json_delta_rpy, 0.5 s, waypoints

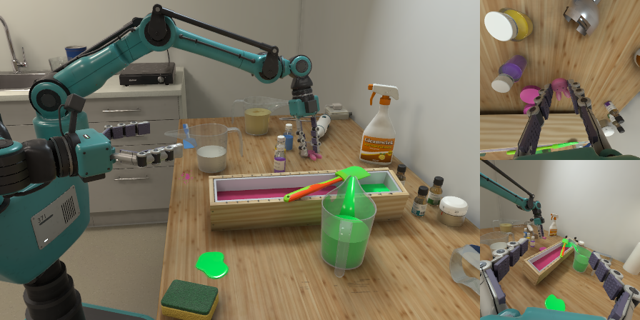R 513 -143 308, 63 77 -7, 77 -64 -3, 116. L 763 378 89, 22 -18 -96, 77 63 6, 33. Camera 789 -728 562, -20 88 -43, 97 22 0

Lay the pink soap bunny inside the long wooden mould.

{"right": {"position": {"x": 0.2, "y": -0.6, "z": -0.2}}, "left": {"position": {"x": -73.1, "y": -182.4, "z": 71.9}, "rotation": {"roll": -0.1, "pitch": 0.5, "yaw": -13.3}, "grip": 0.24}}
